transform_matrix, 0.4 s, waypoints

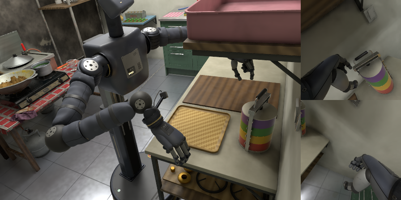R 539 -295 245, 0 0 -100, 100 0 0, 47, tips 15 16 124, 21 78 125, 4 79 125, -12 79 122, -28 81 109. L 608 205 307, 35 -8 -93, -93 12 -35, 25, tips 15 -19 125, 15 -74 126, 6 -43 74, -10 -41 66, -21 -39 60. Base. Camera 858 -731 833, -56 62 -55, 79 60 -14
right matrix: 0.000 1.000 -0.001 0.539 1.000 0.000 0.000 -0.295 0.000 -0.001 -1.000 0.245; gripper: 0.047; thumb: 0.015 0.016 0.124; index: 0.021 0.078 0.125; middle: 0.004 0.079 0.125; ring: -0.012 0.079 0.122; little: -0.028 0.081 0.109
left matrix: -0.136 -0.928 0.347 0.608 -0.990 0.116 -0.079 0.205 0.033 -0.354 -0.935 0.307; gripper: 0.025; thumb: 0.015 -0.019 0.125; index: 0.015 -0.074 0.126; middle: 0.006 -0.043 0.074; ring: -0.010 -0.041 0.066; little: -0.021 -0.039 0.060
base: 0.000 0.000 0.000

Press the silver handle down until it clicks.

done
